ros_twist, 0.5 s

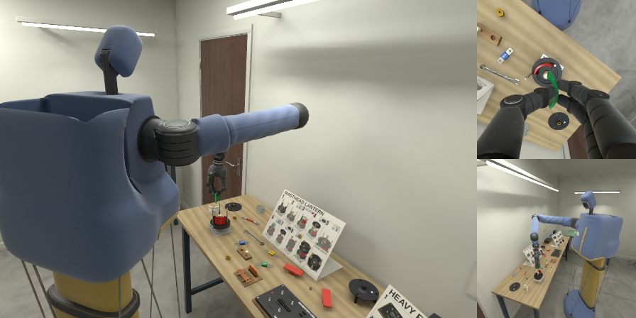R 637 -134 1089, 0 6 -100, 17 98 6, 0, tips 0 -11 176, 15 8 178, -15 10 178. Base. Camera -682 -697 1780, 90 30 -32, 32 -95 3

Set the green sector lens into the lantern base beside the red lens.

twist: {linear: {x: 0.007, y: 0.033, z: -0.010}, angular: {x: 0.03, y: 0.01, z: -0.02}}
gripper: {position: 0.000}
thumb: {thumb_x: 0.000, thumb_y: 0.000, thumb_z: 0.000}
index: {index_x: 0.000, index_y: 0.000, index_z: 0.000}
middle: {middle_x: 0.000, middle_y: 0.000, middle_z: 0.000}
cmd_vel: {linear: {x: 0.000, y: 0.000}, angular: {z: 0.000}}
